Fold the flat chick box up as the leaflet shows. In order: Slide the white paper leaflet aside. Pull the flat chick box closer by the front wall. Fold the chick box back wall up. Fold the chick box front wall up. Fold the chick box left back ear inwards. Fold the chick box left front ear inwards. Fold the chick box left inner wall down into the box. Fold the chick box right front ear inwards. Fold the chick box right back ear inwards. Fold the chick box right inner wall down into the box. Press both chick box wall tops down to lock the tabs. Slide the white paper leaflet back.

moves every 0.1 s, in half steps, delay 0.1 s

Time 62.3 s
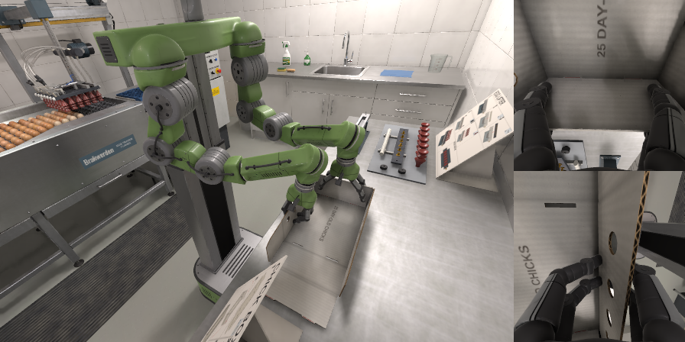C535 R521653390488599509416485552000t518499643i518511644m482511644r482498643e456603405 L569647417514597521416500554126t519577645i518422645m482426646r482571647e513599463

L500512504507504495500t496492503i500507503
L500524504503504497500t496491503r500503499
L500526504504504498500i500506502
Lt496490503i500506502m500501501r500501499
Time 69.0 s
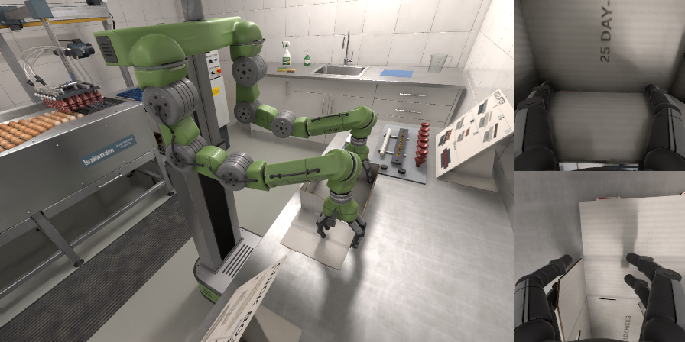C535 R548650368510599494417511555078t518453646i518547647m482547646r482452646e471604398 L591655451500600499417500555126t518575646i518426647m482426647r482574647e521605481

R465500561507500510500
R478502570507500510500
R494502572504500509500r500503500 Lt501491503i500504501
R514502568
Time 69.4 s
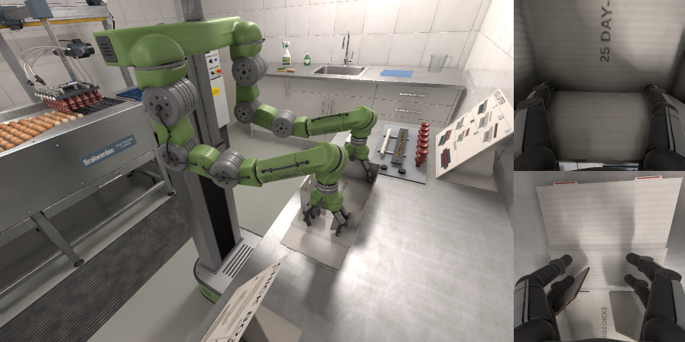C535 R542650382503600499417503556078t518453646i518547647m482548646r482451646e468604403 L591655451499600500417500555126t518574647i518425647m482426647r482574647e521605480

R533500562
R551500559
R568498551498500496500m500499501 Lt500491502
R580498540497500493500r500501501
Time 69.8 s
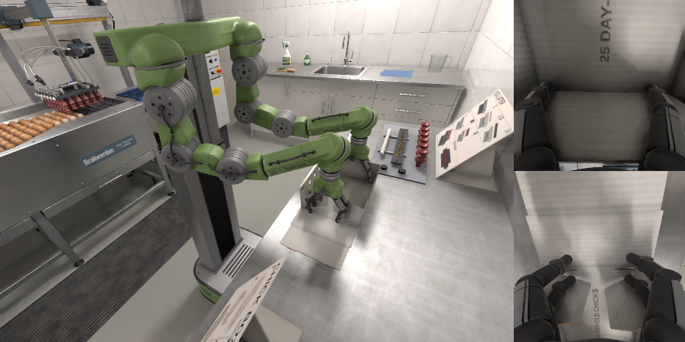C535 R550650395501600498417502556078t518453646i518547647m482548646r482454646e477603406 L591655451499600500417499555126t519574647i518425646m482426647r482574647e521605480

R573498528496500491500
R545494513
R508480503r500499500 Li500505502
R471444493503500501500r500498500 Le496520500
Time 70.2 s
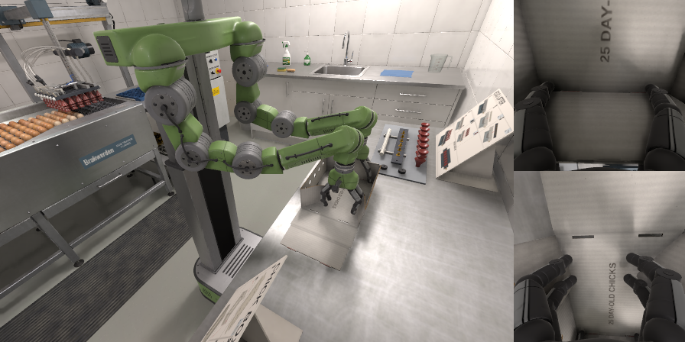C535 R563649400505600496417506556078t518453646i518547647m482547647r482455647e484601408 L591656451500600500417500555126t519575646i518426646m482426647r482574647e521605481

R449420483505498502500m500501499 Lt500490503
R444418470511498500500r500498499
R439434450517500495500r500498499 Lt500490504
R435460424522500491500
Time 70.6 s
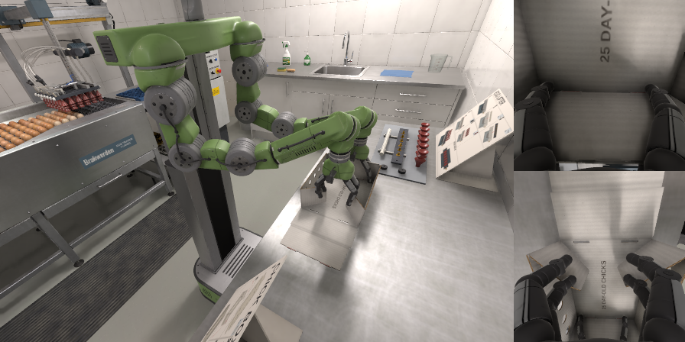C535 R553633396507600502417504556078t518453646i518547647m482547647r482454647e475596404 L591656451499600500417500555126t518574646i518425646m482426647r482574647e521606480

R434482411521500489500 L497508499500500500500t500490504i500505503
R440492417518500490500 L495498498496502502500
R445494421514500492500 L497492497487502506500i500506503
R441492412513500490500r500501500 L502494504474500516500
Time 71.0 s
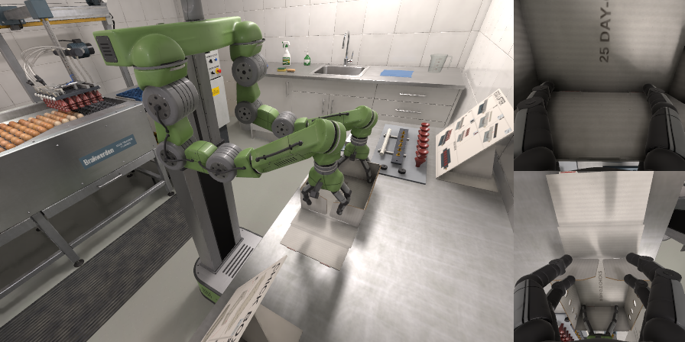C535 R540629378515597517417503556078t518453646i518547647m482547646r482452646e464597397 L591655451498600497417499556125t518568649i518427648m482426647r482574647e522605481

R433490405514502487500 L504496509465500524500t500499500i500501500
R430490404516502487500 L503496512465500524500t500503499i500497498
R434492407517500488500 L502498510467500520500t500505498i500496498
R442492416513500490500 L503500507471500519500t500505498i500495498
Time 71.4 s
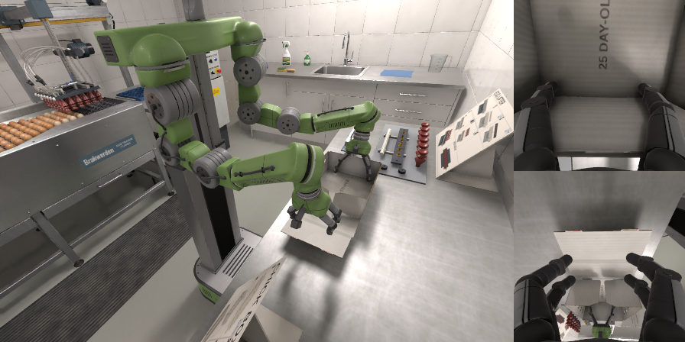C535 R526627358525593528418505557078t518453646i518547647m482547646r482453646e457595389 L591654452482595474417499556122t518567649i518429648m482426647r482574647e528601486

R460502443509500492500 L502500506476500515500t500505498
R488524488508500494500 L500502504484500509500t500504498i500497499
R518542532507500497500 L499502503493500505500t500504498
R540548563 Li500499499m500499500
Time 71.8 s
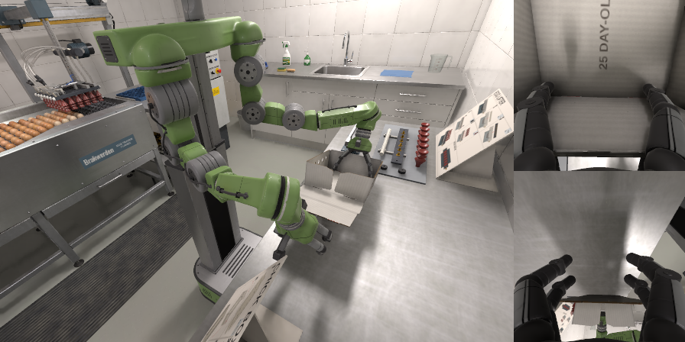C535 R520630350530588536418505558078t518453646i518547647m482547646r482453646e455597386 L592654452473588461417500556126t518573647i518425646m482426647r482575646e532600488

R543530571501500497500e502532530 L496502500507500495500
R529486548505500496500e502502514 L493502494527500482500
R512458523511500491500e505492496 L489500490546500470500i500501500r500499501e478510483
R501468506520500487500 L487498484550500465500t500500501
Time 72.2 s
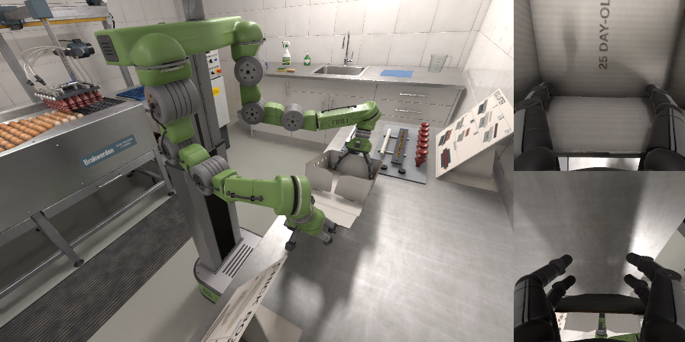C535 R528632362532586539418505558078t518453646i518547647m482547646r482453646e456600389 L592654452481594473417500556126t518575646i518425646m482425647r482574646e527601485

R502488506523500483500 L487496484549500466500t500499501i500501501m500501500
R512502519522500486500 L492498491544500470500
R523506538514500492500 L497502497534500477500
R533496556498500501500 L501508502522500484500
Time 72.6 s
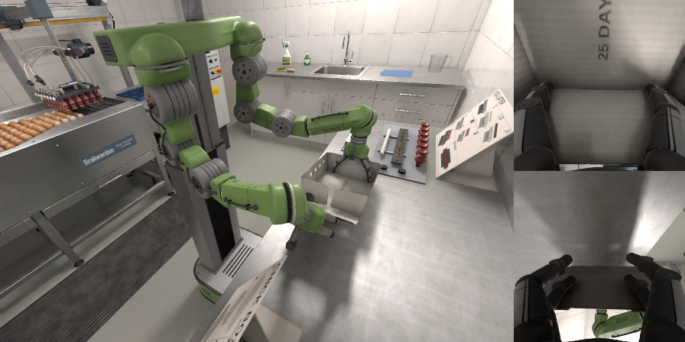C535 R531630365540576552419503558078t518453646i518547647m482547646r482453646e456604388 L590654450503600505417500556126t519575646i518425646m482426647r482573647e519605479

R533488556489500505500 L500510504511500491500i500502501
R519490533r500500501 L499510507
Rm500500501 Lt499498501r500500499
Rr500499500 L499510503
